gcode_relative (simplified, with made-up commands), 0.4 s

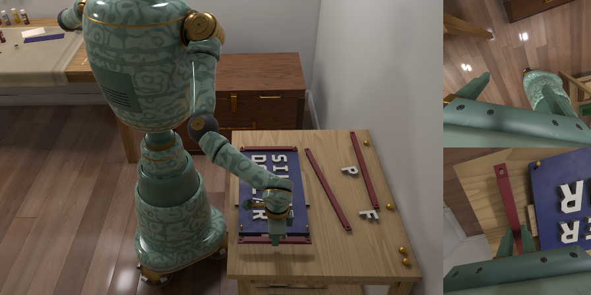R -242 -646 48, 0 -1 -100, 87 50 0, 17. L 348 383 74, 0 0 -100, 0 -100 0, 110. Base. Camera -925 -943 1055, 62 43 -65, 53 -84 -5

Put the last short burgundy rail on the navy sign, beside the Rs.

T1 G91 G1 X39.8 Y20.7 Z21.4 A0.4 B0.2 C0.0 S0.0
